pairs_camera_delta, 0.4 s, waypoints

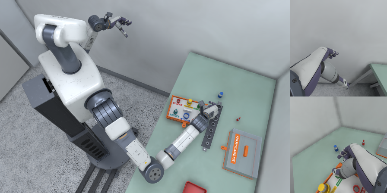R 356 39 1168, -7 -39 92, 99 -10 4, 23, tips 15 20 124, 15 73 125, 7 43 74, -10 40 66, -21 39 59. L -110 -437 1284, 75 41 52, -17 88 -45, 96, tips 15 12 123, 21 -106 124, 4 -106 125, -13 -107 122, -28 -104 102. Base. Camera 1171, -2 -46 -89

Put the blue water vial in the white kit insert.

R: position x=+134 y=-19 z=+65 rotation rx=-0.7 ry=+0.9 rz=-0.2 grip=-1 thumb thumb_x=+0 thumb_y=+0 thumb_z=+0 index index_x=+0 index_y=+0 index_z=+0 middle middle_x=+0 middle_y=+0 middle_z=+0 ring ring_x=+0 ring_y=+0 ring_z=+0 little little_x=+0 little_y=+0 little_z=+0 | L: position x=+0 y=+0 z=+0 rotation rx=+0.0 ry=+0.1 rz=+0.0 thumb thumb_x=+0 thumb_y=-1 thumb_z=+0 index index_x=+0 index_y=+0 index_z=+0 middle middle_x=+0 middle_y=+0 middle_z=+0 ring ring_x=+0 ring_y=+0 ring_z=+0 little little_x=+0 little_y=+0 little_z=+1 | base forward=+0 left=+0 turn_left=+0.0
